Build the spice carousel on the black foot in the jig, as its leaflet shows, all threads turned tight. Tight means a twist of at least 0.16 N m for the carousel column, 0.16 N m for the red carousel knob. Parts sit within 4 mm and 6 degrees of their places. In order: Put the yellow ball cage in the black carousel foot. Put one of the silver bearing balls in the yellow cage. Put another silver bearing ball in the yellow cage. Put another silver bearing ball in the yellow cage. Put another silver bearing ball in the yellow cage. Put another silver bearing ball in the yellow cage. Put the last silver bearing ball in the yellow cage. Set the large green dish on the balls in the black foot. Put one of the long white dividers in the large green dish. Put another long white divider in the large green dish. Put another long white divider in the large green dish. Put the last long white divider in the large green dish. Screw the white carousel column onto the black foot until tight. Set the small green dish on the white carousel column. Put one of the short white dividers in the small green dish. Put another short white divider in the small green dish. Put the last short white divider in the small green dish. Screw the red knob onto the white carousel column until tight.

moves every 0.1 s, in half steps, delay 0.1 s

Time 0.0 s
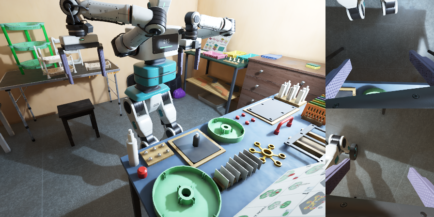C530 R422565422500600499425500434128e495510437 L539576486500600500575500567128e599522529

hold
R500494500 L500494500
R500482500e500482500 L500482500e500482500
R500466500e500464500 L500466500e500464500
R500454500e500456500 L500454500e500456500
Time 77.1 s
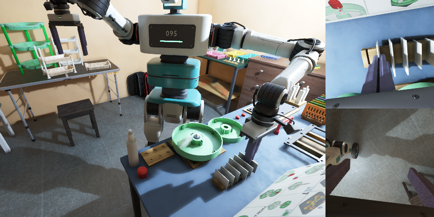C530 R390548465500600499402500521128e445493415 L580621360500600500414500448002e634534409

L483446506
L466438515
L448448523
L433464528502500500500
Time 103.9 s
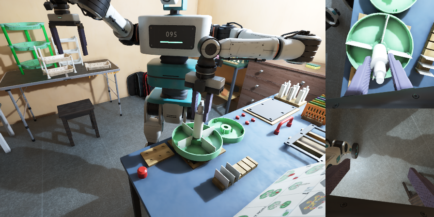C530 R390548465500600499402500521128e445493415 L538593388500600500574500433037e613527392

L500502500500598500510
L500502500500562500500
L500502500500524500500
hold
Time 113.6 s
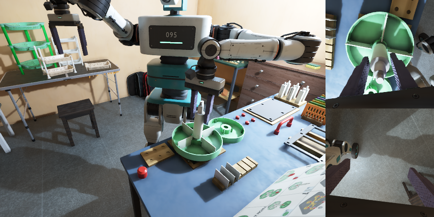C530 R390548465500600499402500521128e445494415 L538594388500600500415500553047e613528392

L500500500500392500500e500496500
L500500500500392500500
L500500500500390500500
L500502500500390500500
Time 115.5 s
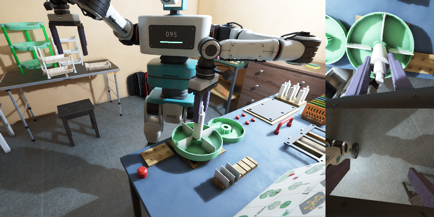C530 R390548465500600499402500521128e445493415 L538594388500600500426500433037e613528392

L500500500500608500500e498492498
L500500500500610500500
L500500500500610500500
L500500500500610500500
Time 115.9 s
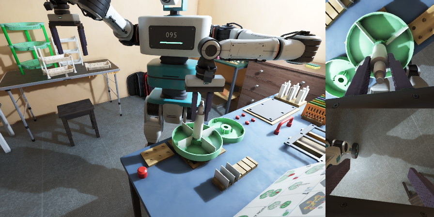C530 R390548465500600500402500521128e445494415 L538594388500600500401500510037e613527392

L500500500500608500500
L500500500500608500500
L500500500500610500500e502496500
L500500500500610500500
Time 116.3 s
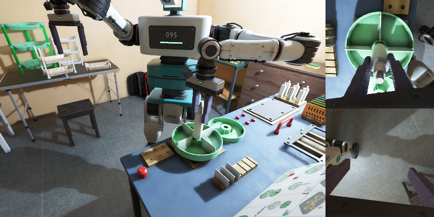C530 R390548465500600499402500521128e445494415 L538594388500600500441500580037e613528392

L500500500500610500500
L500500500500610500500
L500500500500608500500
L500500500500608500500e502496500
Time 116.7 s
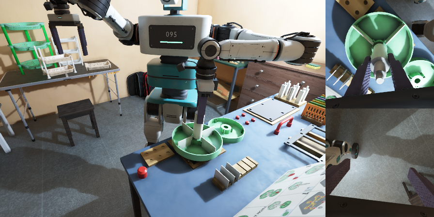C530 R390548465500600499402500521128e445493415 L538594388500600500520500598037e613528392

L500500500500610500500
L500500500500610500500
L500500500500610500500
L500500500500610500500
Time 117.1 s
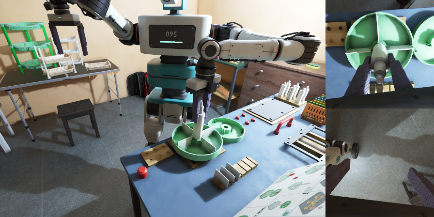C530 R390548465500600499402500521128e445493415 L538594388500600500586500551037e613528392

L500500500500608500500e502496500
L500500500500608500500
L500500500500610500500
L500500500500610500500
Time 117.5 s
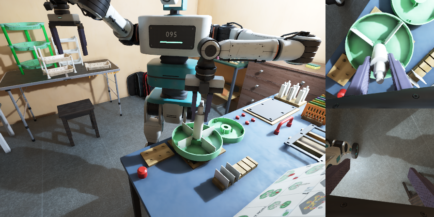C530 R390548465500600499402500521128e445494415 L538594388500600500595500470037e613528392

L500500500500610500500e500496500
L500500500500610500500
L500500500500602500510
L500500500500562500500
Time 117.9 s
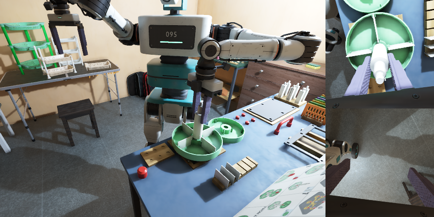C530 R390548465500600499402500521128e445493415 L538594388500600500542500409037e613528392

L500500500500520500500
hold
L500500500500500500500
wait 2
L500500500500454500500
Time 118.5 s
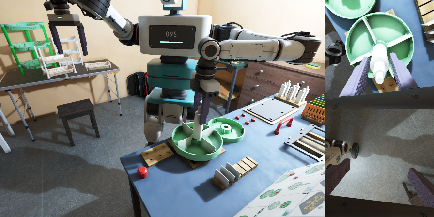C530 R390548465500600499402500521128e445493415 L538594388500600500525500403047e613528392

L500500500500406500500
L500500500500392500500e498494498
L500500500500392500500
L500500500500390500500
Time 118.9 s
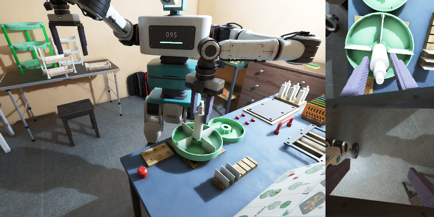C530 R390548465500600500402500521128e445494415 L538594388500600499579499439047e613528392

L500500500500390500500
L500500500500392500500
L500500500500392502500
L500500500500390502500e504498502
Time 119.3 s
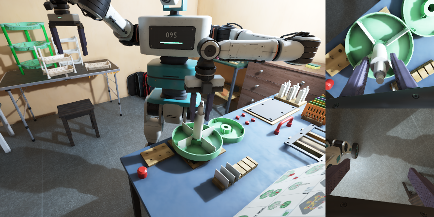C530 R390548465500600499402500521128e445494416 L538594388500600500598500517047e613528391

L500500500500390500500
L500500500500390500500
L500500500500392500500e504500500
L500500500500392500500
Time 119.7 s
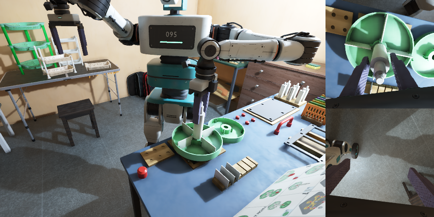C530 R390548465500600499402500521128e445494415 L538594388500600500553500585047e613528391

L500500500500390500500
L500500500500390500500e502496500
L500500500500392500500
L500500500500392502500
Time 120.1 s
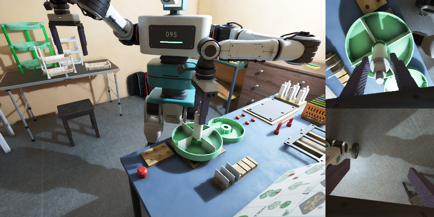C530 R390548465500600499402500521128e445493415 L538594388501600500472500596047e613528391

L500500500500390502500
L500500500500390500500
L500500500500392498500e498496498
L500500500500392500500
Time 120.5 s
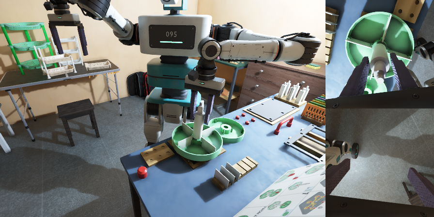C530 R390548465500600499402500521128e445493415 L538594388500600500410500544047e613528392

L500500500500390500500
L500500500500390500500
L498500500500398500500
L500500500500438500500e500496500
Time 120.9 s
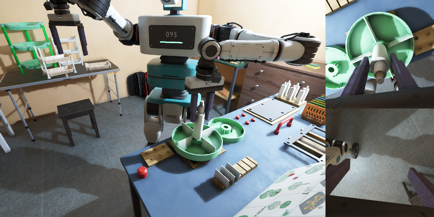C530 R390548465500600499402500521128e445494415 L538594388500600500407500463047e613528392

L500500500500480500500
hold
L500500500500500500480
hold
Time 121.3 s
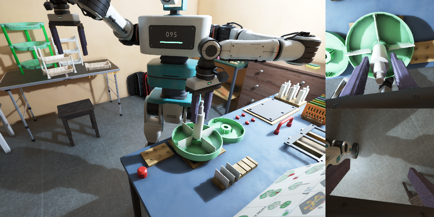C530 R390548465500600499402500521128e445494415 L538594388500600500415500447047e613528392

hold
hold
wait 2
L500500500500546500500
L500500500500594500500
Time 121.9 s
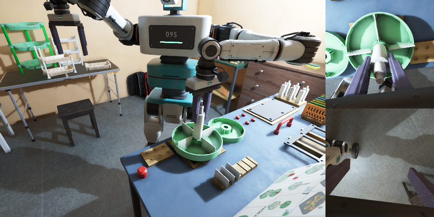C530 R390548465500600499402500521128e445494415 L538594388500600500415500447037e613528392

L500500500500608500500
L500500500500608500500e498494498
L500500500500610500500
L500500500500610500500
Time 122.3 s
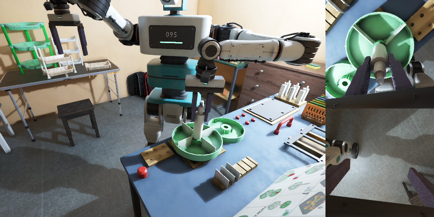C530 R390548465500600499402500521128e445494415 L538594388500600500402500520037e613528392

L500500500500610500500
L500500500500610500500
L500500500500608500500e500496500
L500500500500608500500
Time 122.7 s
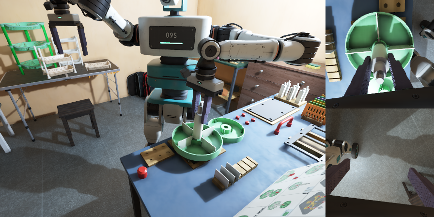C530 R390548465500600499402500521128e445494416 L538594388500600500450500587037e613528392

L500500500500610500500
L500500500500610500500
L500500500500610500500
L500500500500610500500e504496500
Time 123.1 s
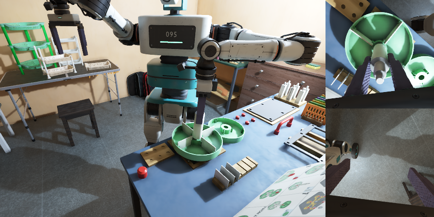C530 R390548465500600499402500521128e445494415 L538594388500600500530500595037e613528391

L500500500500608500500
L500500500500608500500
L500500500500610500500
L500500500500610500500e502496500
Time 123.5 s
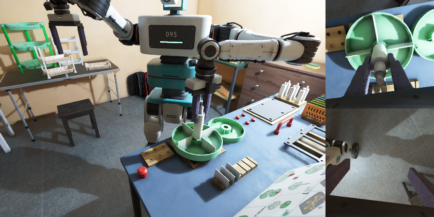C530 R390548465500600499402500521128e445493415 L538594388500600500591500542037e613528391

L500500500500610500500
L500500500500610500500
L500500500500608500500
L500500500500608500500
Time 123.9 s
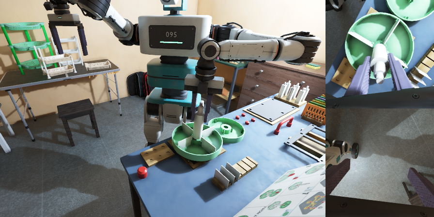C530 R390548465500600499402500521128e445494415 L538594388500600500592500460037e613528392

L500500500500610500500e500494500
L500500500500602500510
L500500500500562500500
L500500500500522500500
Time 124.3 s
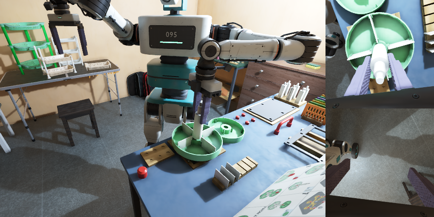C530 R390548465500600499402500521128e445494415 L538594388500600500534500406037e613527392

hold
hold
hold
L500500500500456500500
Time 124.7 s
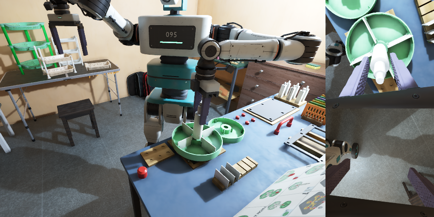C530 R390548465500600499402500521128e445494415 L538594388500600500525500403047e613528392

L500500500500414500500
L500500500500400500500
L500500500500398500500e500494498
L500500500500398500500
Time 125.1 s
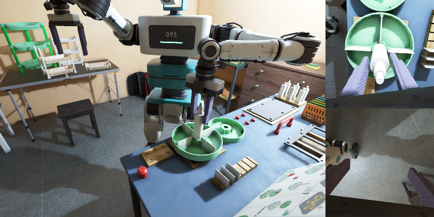C530 R390548465500600499402500521128e445494415 L538594388500600500576500435047e613528392

L500500500500398500500
L500500500502398500500
L500500500500398502500
L500500500500398500500
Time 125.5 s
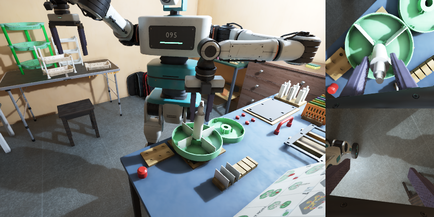C530 R390548465500600499402500521128e445494416 L538594388500600500600500508047e613528391

L500500500500398500500
L498500500500398500500e500494498
L500500500500398500500
L500500500500398500500
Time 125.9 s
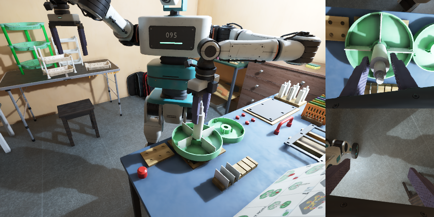C530 R390548465500600499402500521128e445494416 L538594388500600500565500576047e613528391

L500500500500398500500
L500500500500398500500
L500500500500400500500
L500500500500400500500
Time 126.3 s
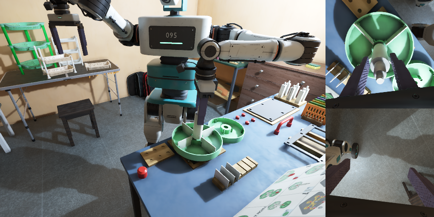C530 R390548465500600499402500521128e445494416 L538594388500600500493500600047e613528391

L500500500500398500500e502494500
L500500500498398500500
L500500500498398500500
L500500502500398500500
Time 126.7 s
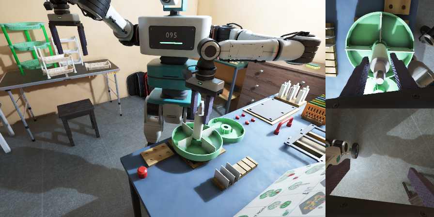C530 R390548465500600499402500521128e445494416 L538594388500600500425500566047e613528391

L500500500500398500500
L500500500500398500500
L500500500500406500500
L500500500500442500500
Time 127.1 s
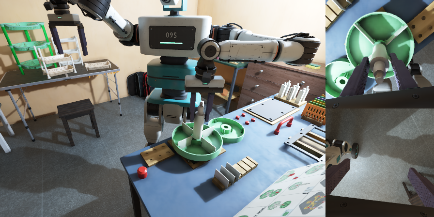C530 R390548465500600499402500521128e445494416 L538594388500600500400500495047e613529391

L500500500500480500500
hold
L500500500500500500480
hold
hold
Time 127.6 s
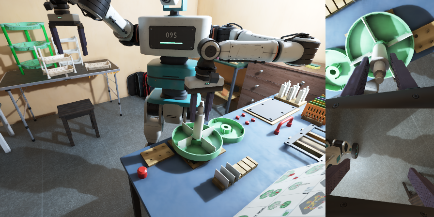C530 R390548465500600499402500521128e445494416 L538594388500600500402500478047e613529392

hold
hold
hold
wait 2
L500500500500546500500e500492500
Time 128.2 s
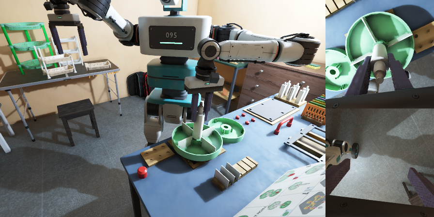C530 R390548465500600499402500521128e445494416 L538594388500600500403500478037e613529392

L500500500500592500500
L500500500500606500500
L500500500500608500500
L500500500500608500500
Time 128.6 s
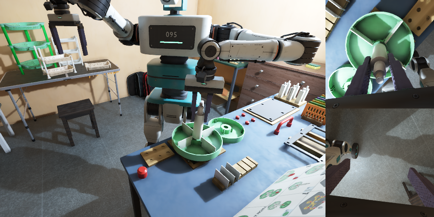C530 R390548465500600499402500521128e445494415 L538594388500600500405500532037e613528392

L500500500500608500500e502496500
L500500500500608500500
L500500500500608500500
L500500500500608500500
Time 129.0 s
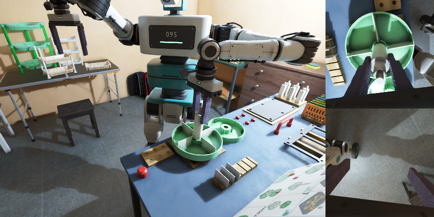C530 R390548465500600499402500521128e445494415 L538594388500600500459500591037e613528392

L500500500500606500500e502494500
L500500500500606500500
L500500500500608500500
L500500500500608500500
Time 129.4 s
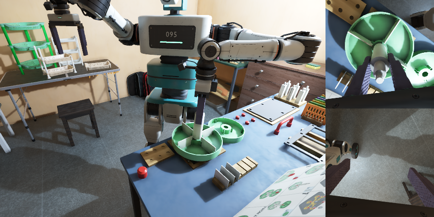C530 R390548465500600499402500521128e445493415 L538594388500600500539500592037e613528392

L500500500500608500500
L500500500500608500500
L500500500500608500500e502494500
L500500500500608500500
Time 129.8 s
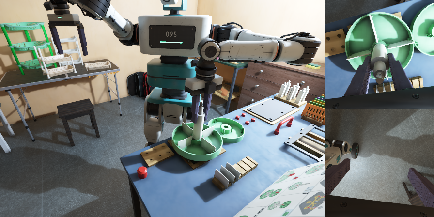C530 R390548465500600499402500521128e445494415 L538594388500600500594500534037e613528392

L500500500500604500500
L500500500500592500500
L500500500500578500500
L500500500500568500500
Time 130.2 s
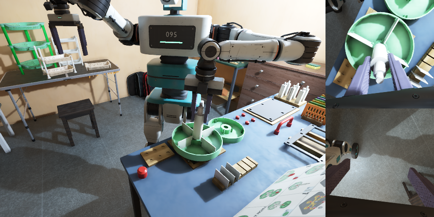C530 R390548465500600499402500521128e445494415 L538595388500600500591500459037e613528392

L500500500500560500500
L500500500500554500500
L502500500500554500500e498492500
L502500500500550500500
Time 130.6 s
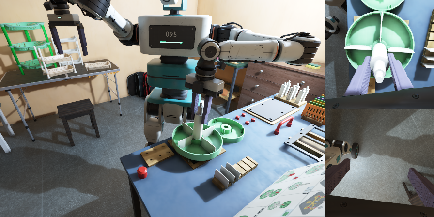C530 R390548465500600499402500521128e445494415 L537595388500600500566500425038e613528392

L502502500500544500500
L502502500500538500500
L502500500500536500500
L502500500500532500500
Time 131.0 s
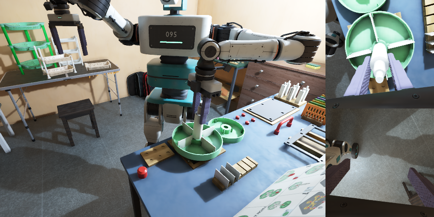C530 R390548465500600499402500521128e445494415 L537595388500600500542500409037e613528392

L502500500500526500500
hold
hold
L500500498500506500516
